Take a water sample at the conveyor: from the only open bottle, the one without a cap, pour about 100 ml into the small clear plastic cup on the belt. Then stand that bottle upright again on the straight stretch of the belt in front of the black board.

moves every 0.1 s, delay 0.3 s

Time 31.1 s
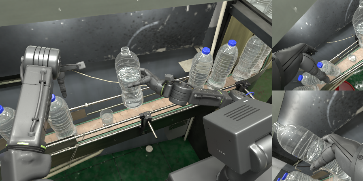C551 R493662401400499490490509599075t504500605i518588604m503587604r489588602l476589585e605694392 L441633367500600500538500407081t513510603i518411604m503410605r489410602l476412586e455610273

Re502499501
R501497499501500501500
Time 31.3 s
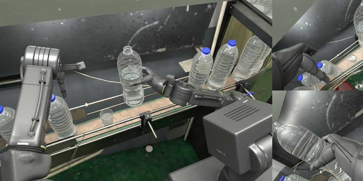C551 R494662403400498492492506600075t504500605i518588604m503586605r489588602l476589585e606695392 L441633367500600500538500407081t513510603i518411604m503410605r489410602l476412586e455610273

hold
hold
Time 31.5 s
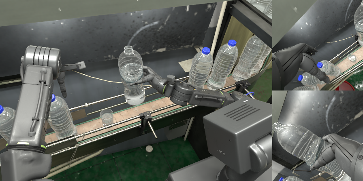C551 R495662404400498493493505600075t504500605i518588604m502586605r489588602l476589585e607695392 L441633367500600500538500407081t513510603i518411604m503410605r489410602l476412586e455610273

R502498498501500500500
hold
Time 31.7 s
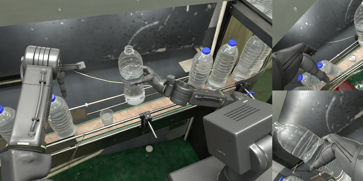C551 R495662404400498493493505600075t504500605i518588604m502586605r489588602l476589585e607695392 L441633367500600500538500407081t513510603i518411604m503410605r489410602l476412586e455610273

hold
R503502499500500501500
